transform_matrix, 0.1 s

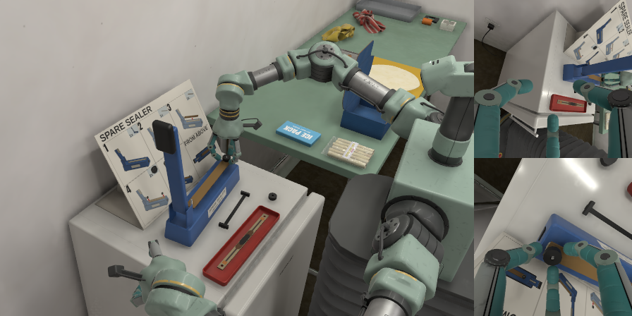R 604 -163 102, 0 0 -100, -4 100 0, 35, tips 0 -26 147, 22 13 146, -22 13 146. L 472 408 222, 53 -54 -65, 50 -42 76, 63, tips 0 40 146, 34 -20 147, -34 -20 147. Base. Camera 102 903 968, 32 -74 -59, -90 -44 6
right matrix: -0.999 -0.039 -0.001 0.604 -0.039 0.999 -0.003 -0.163 0.001 -0.003 -1.000 0.102; gripper: 0.035; thumb: 0.000 -0.026 0.147; index: 0.022 0.013 0.146; middle: -0.022 0.013 0.146
left matrix: 0.684 0.498 0.533 0.472 0.728 -0.417 -0.544 0.408 -0.048 0.760 -0.648 0.222; gripper: 0.063; thumb: 0.000 0.040 0.146; index: 0.034 -0.020 0.147; middle: -0.034 -0.020 0.147
base: 0.000 0.000 0.000

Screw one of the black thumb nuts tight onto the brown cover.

right matrix: -0.780 -0.626 0.000 0.605 -0.626 0.780 -0.004 -0.163 0.003 -0.003 -1.000 0.101; thumb: 0.000 -0.025 0.147; index: 0.021 0.013 0.146
left matrix: 0.684 0.497 0.534 0.472 0.728 -0.418 -0.543 0.408 -0.047 0.760 -0.648 0.222; gripper: 0.064
